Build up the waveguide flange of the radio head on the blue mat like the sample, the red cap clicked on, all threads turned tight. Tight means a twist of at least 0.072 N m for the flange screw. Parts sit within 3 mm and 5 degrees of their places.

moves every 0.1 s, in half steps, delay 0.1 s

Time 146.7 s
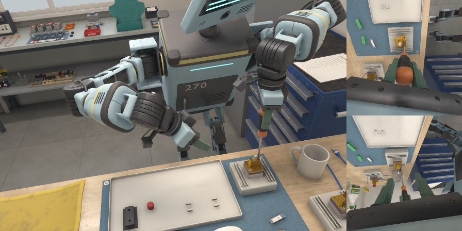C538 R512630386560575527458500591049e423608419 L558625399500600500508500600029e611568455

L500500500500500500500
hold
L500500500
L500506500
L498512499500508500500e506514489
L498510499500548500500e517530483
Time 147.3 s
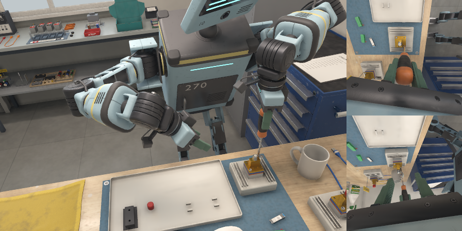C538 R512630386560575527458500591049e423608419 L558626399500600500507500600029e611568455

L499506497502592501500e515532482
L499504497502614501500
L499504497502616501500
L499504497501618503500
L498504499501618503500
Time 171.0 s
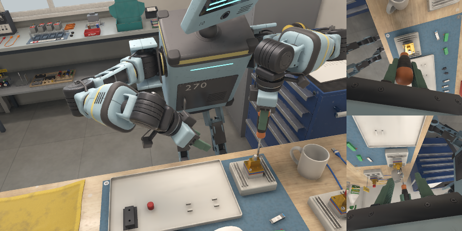C538 R512630386560575527458500591049e423608419 L558626399500600499469499405029e617589445

L491440497501540498500e473452511
L469442493500564500500e455462501
L446460491499580502500e443472494
L433490487492578510500e458490492
L431516486486566521500e491514490
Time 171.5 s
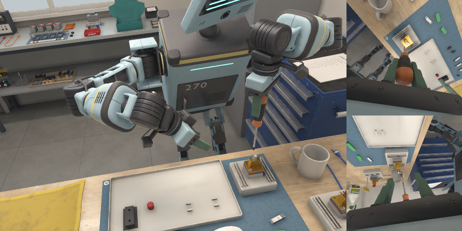C538 R512630386560575527458500591049e423608419 L551614398499600500430499429029e608581445

L440536489479544535500e532542488
L450542493475524546500e565566491
L460544494475510553500
L463544495476502555500
L465544496479500554500
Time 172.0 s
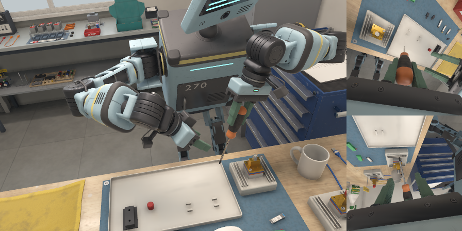C538 R512630386560575527458500591049e423608419 L536622395465592484416462462029e617593443

L465544496480500550500
L465544492485500535500
L464540489493500521500
L470530489
L481520493499500502500
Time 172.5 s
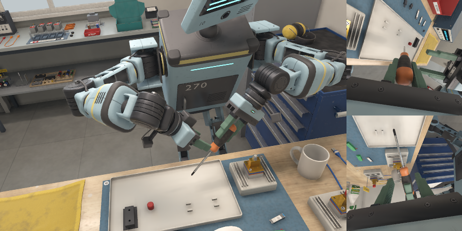C538 R512630386560575527458500591049e423608419 L526634392435570471436429471029e628612444

L492510497
hold
L500500500
hold
hold
hold
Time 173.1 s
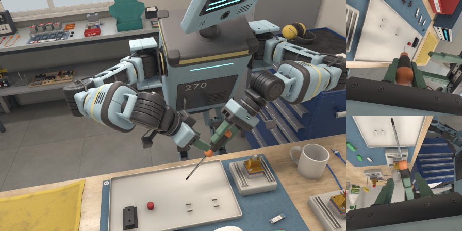C538 R512630386560575527458500591049e423608419 L524637391435570470437428471029e626614443

R506508502
R513516507
R522528510
R528536512
R529538514
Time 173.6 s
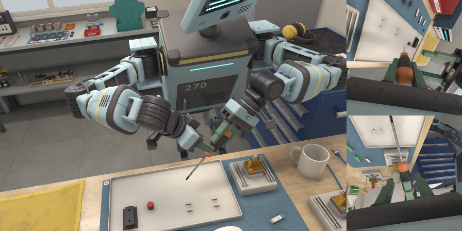C538 R515633387560575527458500591049e423609419 L524637391435570470437428471029e626613443

R527534514
R520526509
R513516505
R506506502
hold
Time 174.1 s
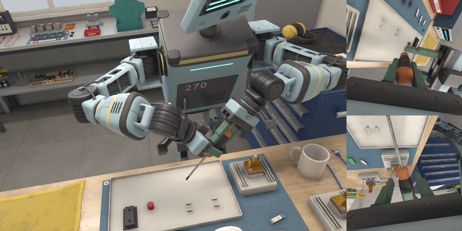C538 R521641390560575527458500591049e425613417 L524637391435570470437428471029e626613443

hold
R500500500500500500465
hold
hold
hold
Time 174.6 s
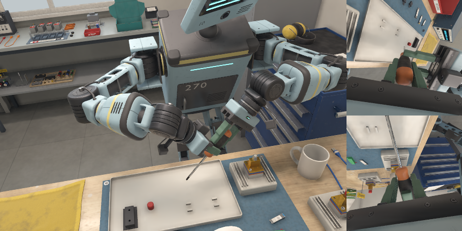C538 R521641390560575527458500591030e425613417 L524637391435570470437428471029e626613443

hold
hold
L499500502500500500526
hold
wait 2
L501500498
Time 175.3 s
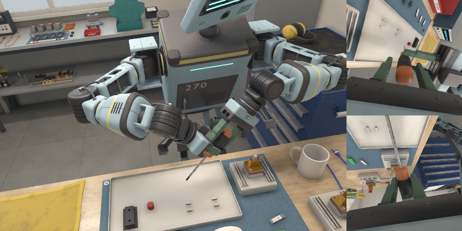C538 R521641390560575527458500591030e425613417 L524637391435570470437428471055e626613443

hold
hold
hold
L516482508
L535464515
L551446523
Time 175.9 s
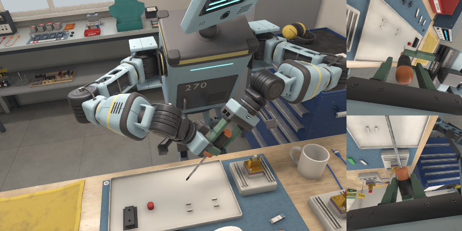C538 R521641390560575527458500591030e425613417 L525635392435570470437428471055e627613444

R499500502 L561436526e547472534
R492504499497494503500 L566434530e550472539
R484510498492486506500 L568436535e550472543
R471518498487474508500 L570446542
R459528496481464510500 L572452547
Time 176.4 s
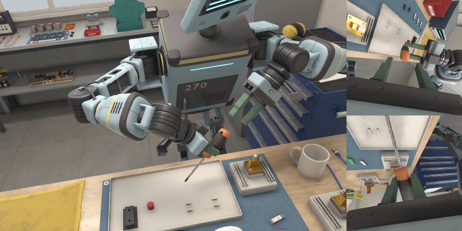C538 R519642390557577528454502589030e425613417 L541619399435569470437428471055e639606454

R451530495476458513500 L574456550
R449532495476458515500 L573458551503500499500
R447532494475456517500e494490504 L575460552
R447534494473456516500 L575462552
R448532492474456514500 L573460551
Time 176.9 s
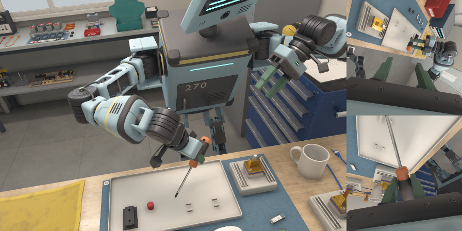C538 R506651389536589528424510564030e425612418 L561607414435570470437428471055e653604469

R448532492476454515500 L571460551501500498500e537494564
R448530490476456515500 L563466544
R448530490474456514500 L551472537
R448532490476456515500 L536480525
R450534491476458515500 L521488514
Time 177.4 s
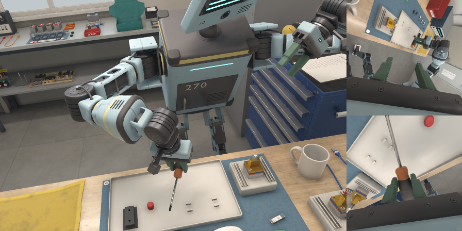C538 R492659386514598516403510524030e421613420 L579597427435570470436429471055e662603484

R457540491479462512500 L509496505
R465548492481468510500
R479556495489482507500
R492558497495492502500e495516502
R498546499
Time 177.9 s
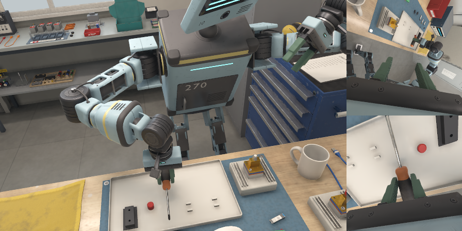C538 R482671384501600500400501492030e415616423 L582596429435570471436429471055e663604486

R500528500
R500514500
hold
hold
hold
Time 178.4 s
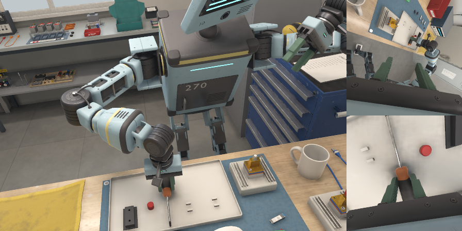C538 R482679384500600500400500491030e415619423 L582596429435570471436429471055e662604486

R500500500
R500504500
R500508500
R500508500
R500508500
R500508500
R500506500
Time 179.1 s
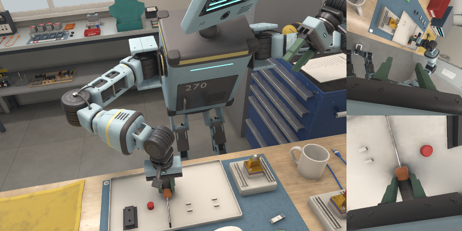C538 R482681384500600500400500491030e415619423 L582596429435570471436429471055e662604486

R500500500
hold
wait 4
R500500500500500500518
hold
hold
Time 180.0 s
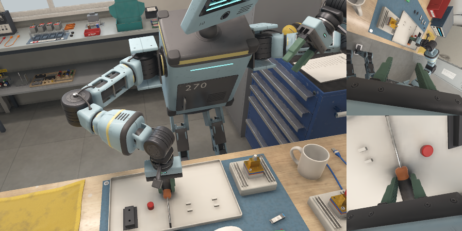C538 R482681384500600500400500491037e415620423 L582596429435570471436429471055e662604486

hold
hold
hold
R500488500
R500470500
R500444500
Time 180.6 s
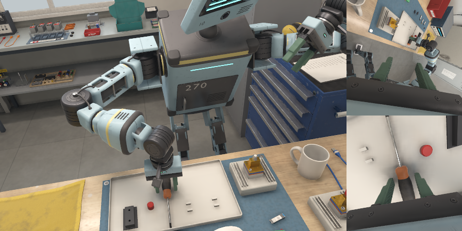C538 R482679384500600500400500491048e415619423 L582596429435570471436429471055e662604486

R497426497500500500486
R479428476
R461444454
R448474443502500501500
R449498441
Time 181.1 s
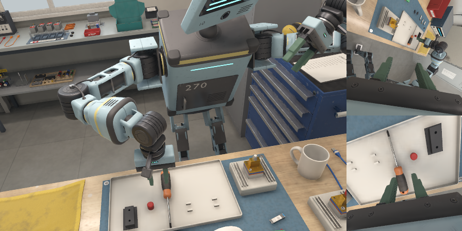C538 R476663378501600500400501491034e414613424 L582596429435570471436429471055e662604486

R463528459
R483546481
R494542494e497510501
R499528497
R500512500
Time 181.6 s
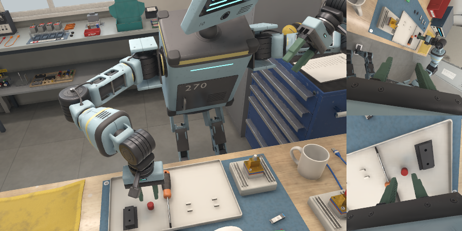C538 R469671370500600500400500491034e414616424 L582596429435570471436429471055e662604486

hold
hold
R500514500
R500528500
R500536500
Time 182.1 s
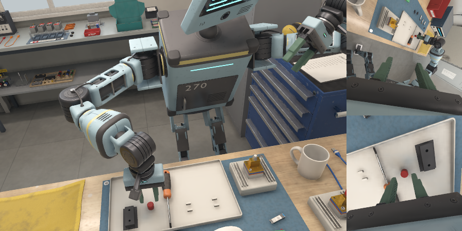C538 R469673370500600500400500491034e414617424 L582596429435570471436429471055e662604486

R500538500
R500536500
R500528500
R500514500
hold
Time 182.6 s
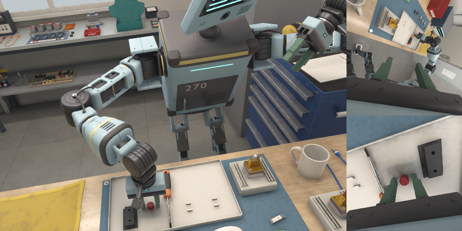C538 R469682370500600500400500491034e414621424 L582596429435570471436429471055e662604486

hold
hold
R500500500500500500475
hold
hold
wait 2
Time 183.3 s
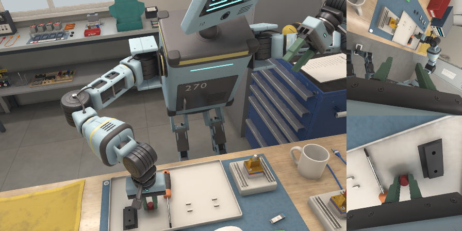C538 R469682370500600500400500491020e414621424 L582596429435570471436429471055e662604486

hold
R500484500
R500462500
R500432500
R504410501
R525404507e513456494
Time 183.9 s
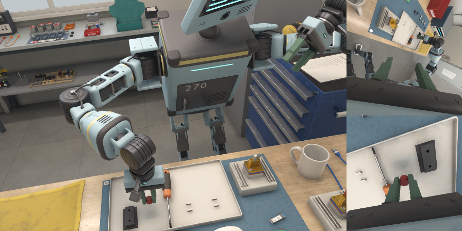C538 R469672370500600500400500491020e414618424 L582596429435570471436429471055e662604486

R550412514
R576440520
R597466526
R607480527
R607484527
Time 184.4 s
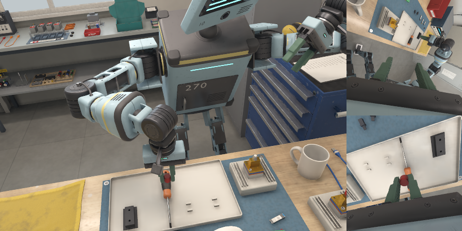C538 R488654375500600500400500491020e423609419 L582596429435571471436429471055e662604486

R606486529e574482471
R606484529e579478475
R607484527
R608486530
R606488529
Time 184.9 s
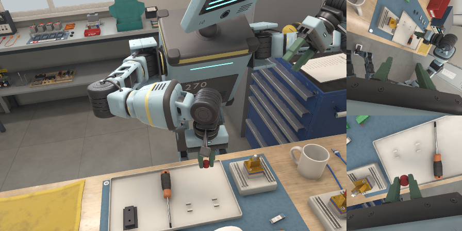C538 R517650383500600500400500491020e444605412 L582596429435570471436429471055e663603486

R605484527
R606484529
R606486529500500500500
R593494525
R577504521
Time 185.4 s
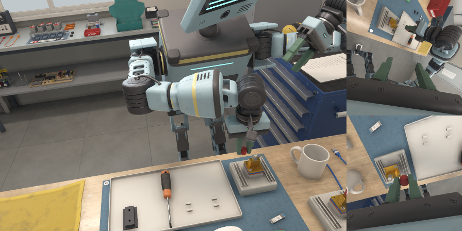C538 R546646391499600500400500491020e470602410 L582596429435571471436429471055e663603486

R543516511e540500506
R514522503
R498516499
hold
hold
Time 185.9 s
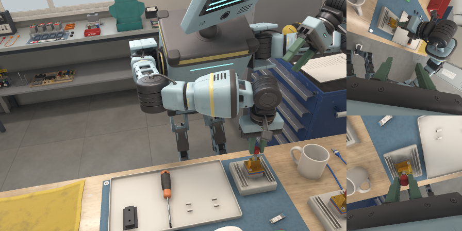C538 R553650393500600500400500491020e479603412 L582596429435570471436429471055e662604486

hold
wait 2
R500502500
R500506500
R500510500
R501510498
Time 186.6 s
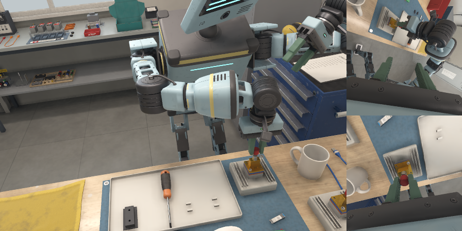C538 R553651393500600500400500491020e479603411 L582596429435570471436429471055e662604486

R501510498
R500510500
R499512502
R500512500
R500510500
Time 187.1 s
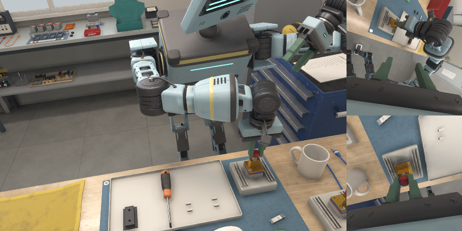C538 R553654393500600500400500491020e479605411 L582596429435570471436429471055e662604486

R500512500
R500512500
R500510500
R500508500
hold
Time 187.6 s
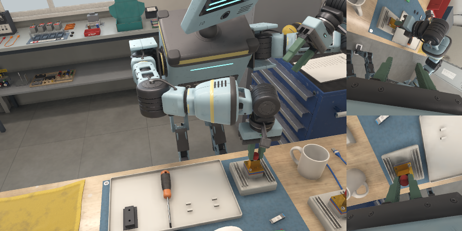C538 R554656393500600500400500491020e479606411 L582596429435570471436429471055e662604486

hold
R498510499
R498512499
R498516499
R500520500
R500524500
R498528499
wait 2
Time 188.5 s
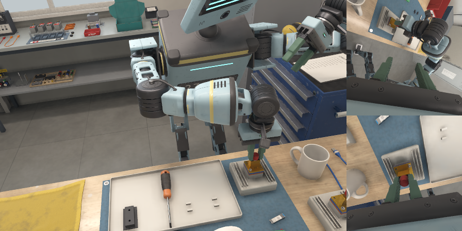C538 R554657393500600499400500491020e479607411 L582596429435570471436429471055e662604486

hold
R498516499
R498510499
R498502499
R500496500
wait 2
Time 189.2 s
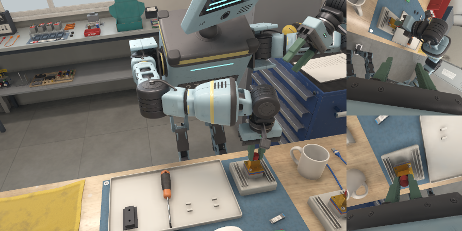C538 R554657393500600500400500491020e479607411 L582596428435570471436429471055e662604486

hold
hold
hold
R500500500
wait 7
R500500500500500500516
hold
hold
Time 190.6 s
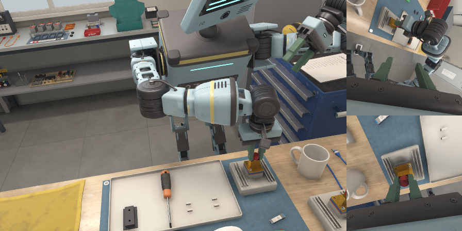C538 R554657393500600500400500491026e479607411 L582596429435570471436429471055e662604486

hold
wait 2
R500484500
R497466501
R495440502
R486422504500500500540
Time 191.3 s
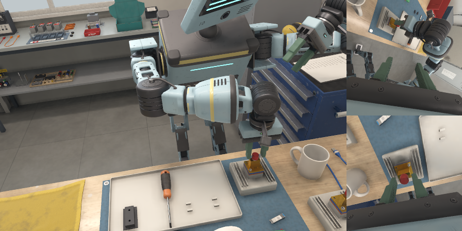C538 R554653393500600500400500491036e479605411 L582596429435570471436429471055e662604486

R457426512500500500540
R429442521500500500539
R410454525
R407462529
R406466530
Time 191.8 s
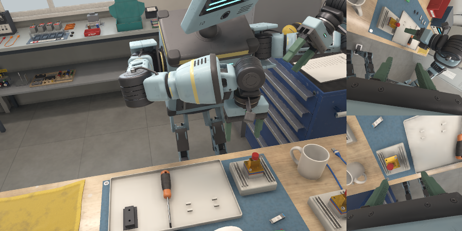C538 R540636397500600499400500491080e466597411 L582596429435570471436429471055e663604486

R407466529e409478517
R407464529e410464527
R407464529e412468532
R419470526e429484528
R433476521e441494523
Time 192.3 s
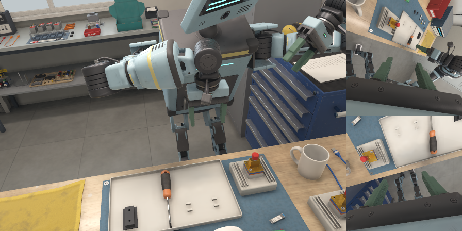C538 R515626405501600499400500491080e441590417 L582596429435570471436429471055e663604486

R453482513
R471490509
R488496504
hold
hold
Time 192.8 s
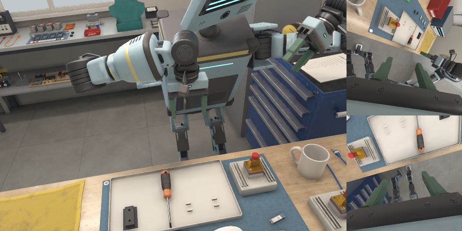C538 R503622409500600500400500491080e430590421 L582596429435570471436429471055e662604486

hold
hold
hold
hold
hold
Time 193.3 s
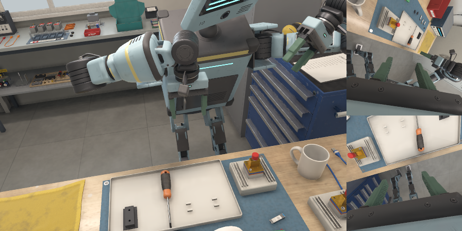C538 R503622408500600500400500491080e431590421 L582596429435570471436429471055e663604486

hold
hold
hold
hold
hold
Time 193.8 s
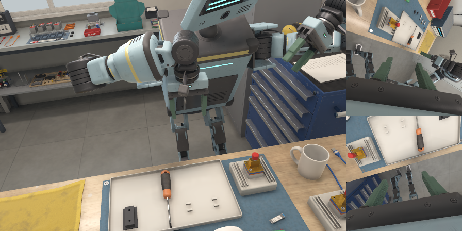C538 R503622408500600500400500491080e431590421 L582596429435570471436429471055e663604486

done
